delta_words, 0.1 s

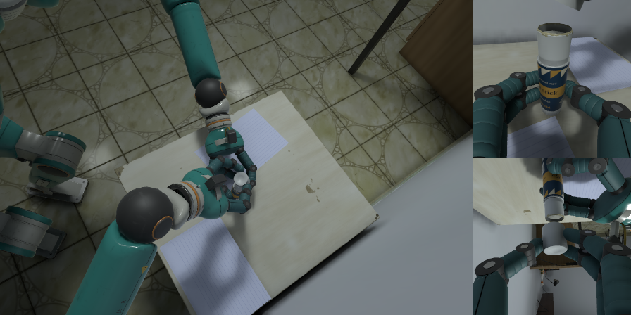R 86 550 194, 64 63 44, -57 0 82, 20, tips 0 -17 144, 12 21 146, -12 20 146. L 94 656 208, 31 30 -90, -95 1 -32, 22, tips 0 20 145, 12 -18 146, -12 -19 145. Camera 697, 13 91 40, 99 -14 0

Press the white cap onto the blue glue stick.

R near 1 tipaway 0 close 15t500527485i500476490m500476490 L down 1 tipaway 0 close 15t500472486i500521492m500523490
